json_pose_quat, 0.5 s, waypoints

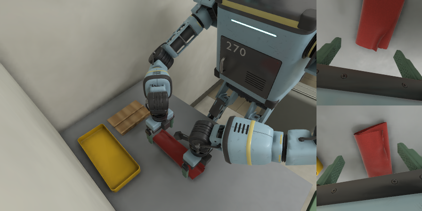R 493 -79 73, 0 -1 -100, -100 -6 0, 110. L 481 123 73, 0 0 -100, -100 -5 0, 109. Base. Camera 756 300 772, -38 -55 -74, -78 62 -6
{"right": {"position": [0.493, -0.079, 0.073], "rotation": [0.003, 0.727, -0.687, 0.002], "gripper": 0.110}, "left": {"position": [0.481, 0.123, 0.073], "rotation": [0.000, -0.726, 0.688, -0.002], "gripper": 0.109}, "base": [0.000, 0.000, 0.000]}

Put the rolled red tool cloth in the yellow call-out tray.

{"right": {"position": [0.493, -0.078, 0.073], "rotation": [0.004, 0.727, -0.686, 0.002]}, "left": {"rotation": [0.000, -0.726, 0.688, -0.001]}, "base": [0.000, -0.031, 0.026]}
